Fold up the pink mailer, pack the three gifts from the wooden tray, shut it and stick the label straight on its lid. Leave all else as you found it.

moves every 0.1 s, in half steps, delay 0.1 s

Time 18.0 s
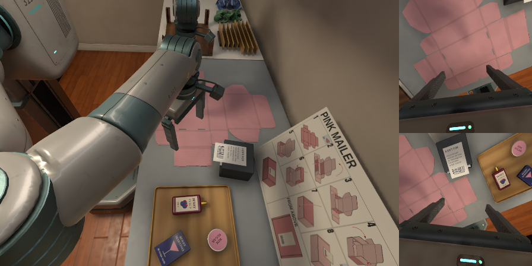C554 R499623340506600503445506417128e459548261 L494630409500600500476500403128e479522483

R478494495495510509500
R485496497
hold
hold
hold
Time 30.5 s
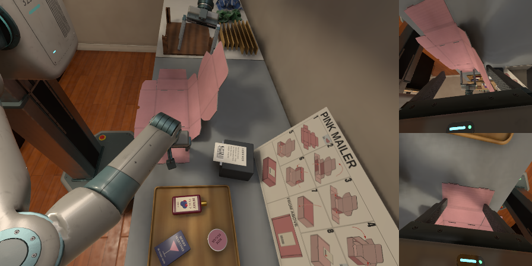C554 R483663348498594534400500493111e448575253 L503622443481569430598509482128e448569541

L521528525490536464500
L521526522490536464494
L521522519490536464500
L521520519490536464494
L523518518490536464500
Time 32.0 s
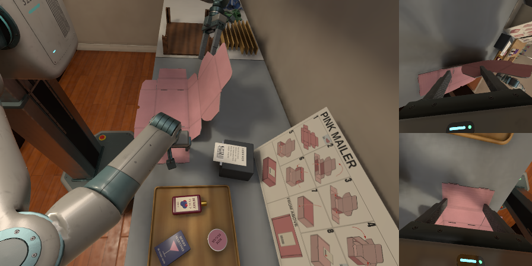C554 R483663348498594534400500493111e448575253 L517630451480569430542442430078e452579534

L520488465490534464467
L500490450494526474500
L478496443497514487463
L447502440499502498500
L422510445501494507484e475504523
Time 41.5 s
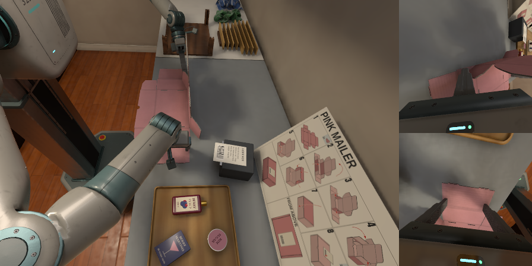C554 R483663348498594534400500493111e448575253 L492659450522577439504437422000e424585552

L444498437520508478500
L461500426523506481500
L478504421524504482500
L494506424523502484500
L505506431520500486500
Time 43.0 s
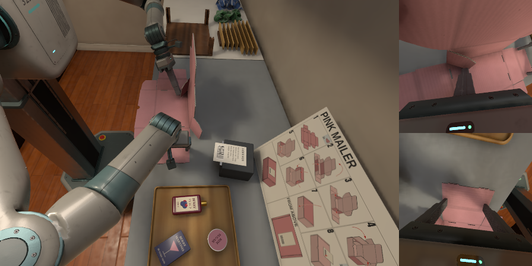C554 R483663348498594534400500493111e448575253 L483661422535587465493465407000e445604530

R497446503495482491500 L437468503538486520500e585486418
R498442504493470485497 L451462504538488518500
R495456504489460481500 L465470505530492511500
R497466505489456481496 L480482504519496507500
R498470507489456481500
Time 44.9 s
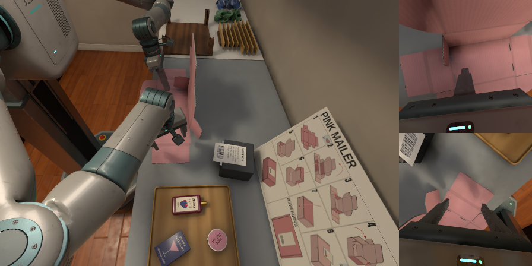C554 R483651349504597524412515455100e452569255 L473655423526596488503487401000e460601515

L498500501
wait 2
B496500500
B486500501
B471499502
B457498502
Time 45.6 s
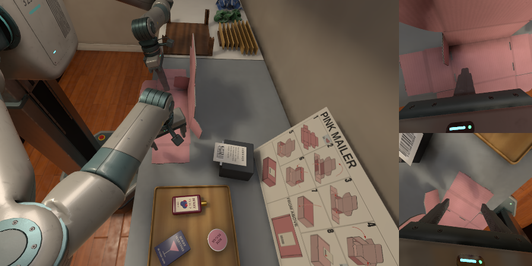C554 R480652350503597524412514455100e446569255 L470656423526596488503487401000e453601515

R490494501 B447498502
B442498503
B441498503
B445498503
B453498502
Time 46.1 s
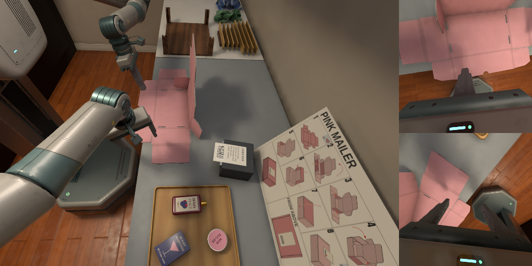C554 R450651348504597524412515454100e418569253 L440655421527596488504487401000e422601513

B464498502
B479499501
hold
hold
hold
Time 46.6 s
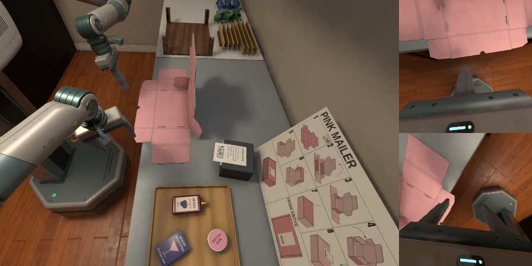C554 R438651347504597524413515454100e409569252 L427655420527596489504487401000e412601512

hold
hold
hold
hold
hold
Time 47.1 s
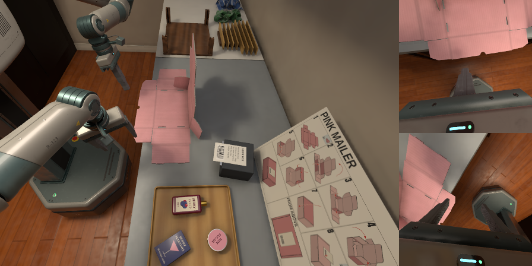C554 R438651347503597524413515454100e408569252 L427655420527596488504487401000e412601512

hold
hold
hold
R520498520496484498500 L497500500500500494500
R541498539493470495500 L499504498501500489500
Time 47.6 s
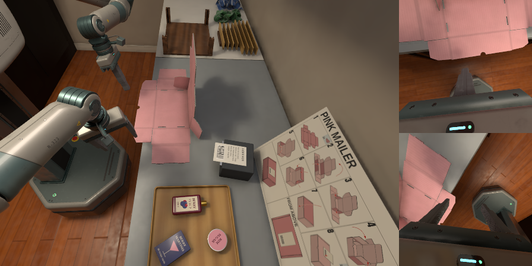C554 R438651347503597524413515453100e409569253 L427655421527596488504487401000e412601512

R558498556489456493500 L500506497501500486500
R563498562488452492500 L502508499503500485500
R564498564488450492500 L500506497503500485500
R564498564488450492500 L497506497501500483500
R566498563488450492500e574490595 L499506496501500483500
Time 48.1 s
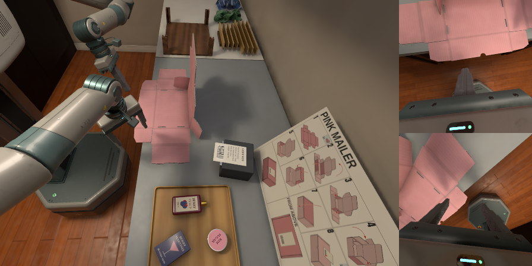C554 R450651358501598518431514429100e424569268 L428656420536593490503488401000e412604510

R564498564488450492500e568488594 L500506497503500482500
R564498564488450492500e563486594 L500506497503500482500
R566498563488450492500 L497506497503500482500
R564500561488452492500 L500506497501500483500
R566498563488452492500 L500506497503500485500
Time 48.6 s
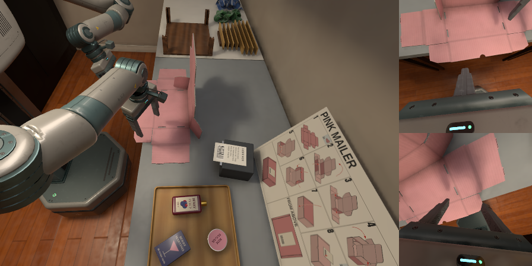C554 R463651370501599510460510409100e437566287 L428658419546588492502490401000e410608507

R566498563488450492500 L500506497503500485500
R566498563488450492500 L500508497503500485500
R563502559488450492500 L500510497503500485500
R562510558488452492490 L503516497501500486500
R563538554492464494500e523518590 L506526498e494510500
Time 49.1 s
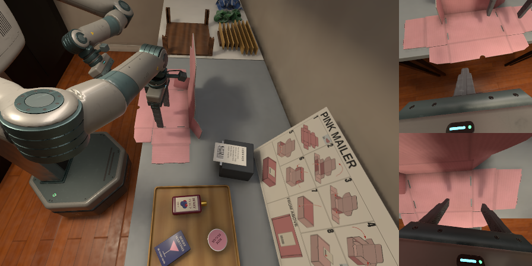C554 R476652383503600502494503400099e444565306 L429660419555583493501491400000e409612505

R561566548e517538585 L510534499e491508505
R545570532 L513540500e491506508
R525554518 L516542500e488506510
R509534505 L516544500e488506510
R500526500 L518540500
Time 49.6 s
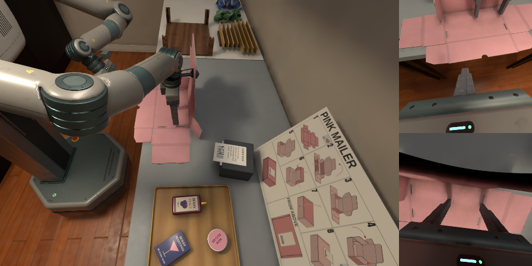C554 R486663390504600500506500400090e446571317 L431667419558581493501491400000e407614506

R499520498 L533526501
R499516498 L547508503
R499518498 L544484502497502500500
L530466501494504500500e512464524
L516450500489508499500
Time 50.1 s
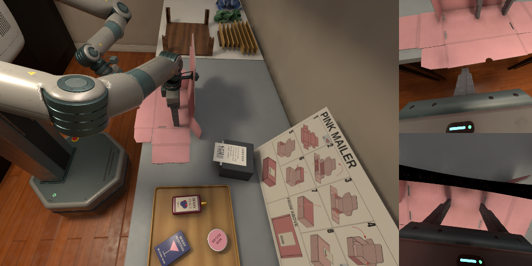C554 R486664390505600500506500400090e446572318 L438670419558581493500491400000e407612509

L511440501486510499500
L523432502483512499500
L535426502482512500500
L554428502480514498500
L568434503479514497500e489430559
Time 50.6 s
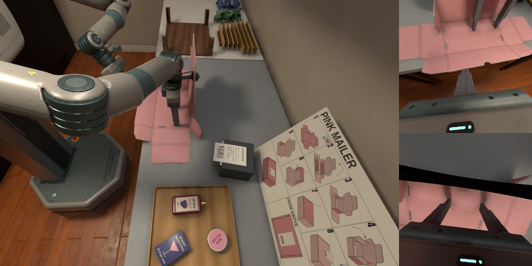C554 R486664391505600500505500400090e446572318 L442659420557580480493481402000e407602518

R495518497500496500500 L579452504480512501500
R495518497 L585466505481512505500
L588484505483510511500
L588496505486508517500
L579510504489504527500
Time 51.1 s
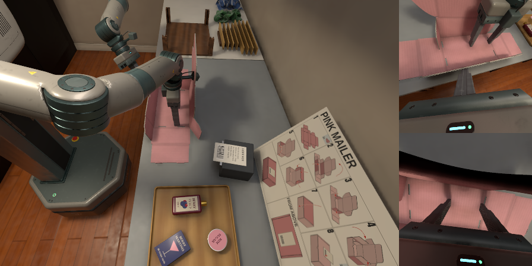C554 R486664391505600500506500400090e446572318 L457652420551579466486468406000e406590526

L571520503492500538500e540446482
L559532502499498545500
L549542503503496547500
L535542502506496542500
L523540502507496533500
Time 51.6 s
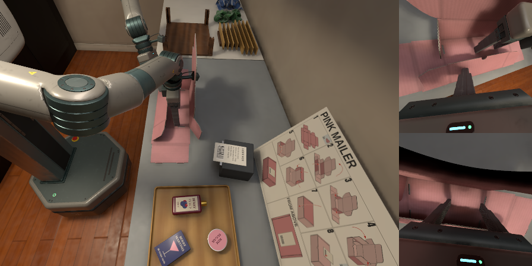C554 R486664391506600500505500400090e446572318 L468656421528589463495463407000e414581520

L517544501509496529500
L515550503509496526500
L513552503511498525500
L510550502511498522500
L508548504
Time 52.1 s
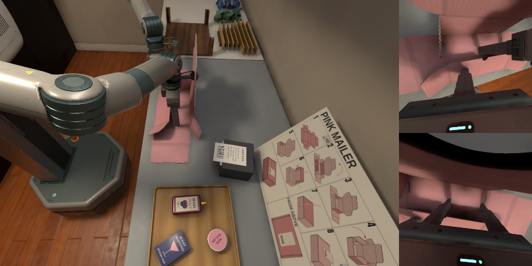C554 R486664391506600501507500400090e446573318 L470658421511593466503466406000e420580514

L507544502
L503524503502500493500
L491492502498500478500
L469460500494502471500
L446436498491502468500e459482560
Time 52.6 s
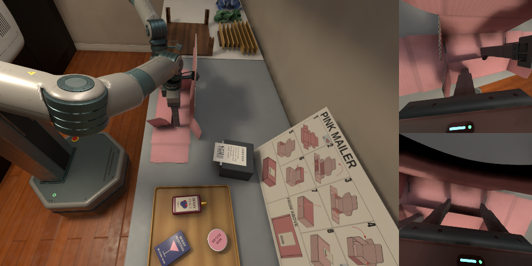C554 R486664391505600500507500400090e446572318 L471659421513594467503467406000e418580516

L418436496490502472500e453486563
L400450495489502478500
L399476504491502489500
L409498516493502501500
L422512526495502509500
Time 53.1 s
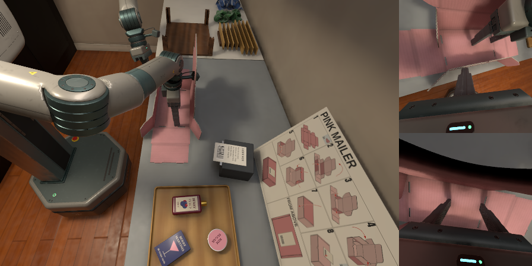C554 R486664391505600500507500400090e446572318 L456650421527588462496461408000e410579526

L431518529496502511500
L450514521498502510500
hold
hold
hold
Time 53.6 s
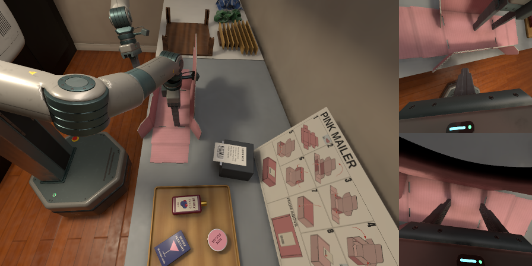C554 R486664391505600500507500400090e446572318 L444652426522588459497459409000e403580533

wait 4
L500500497
hold
hold
L503516531498504507500
L507532565496506514500
L519544588496508517500e458480540
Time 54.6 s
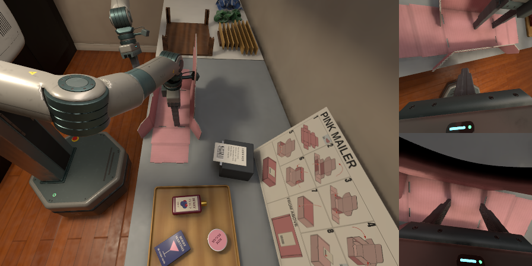C554 R486664391505600500507500400090e446572318 L444654428520589459497458409000e400580535

L532542588496508517500
L549530574496506511500
L559516560497502505500
L566504544
L570498533
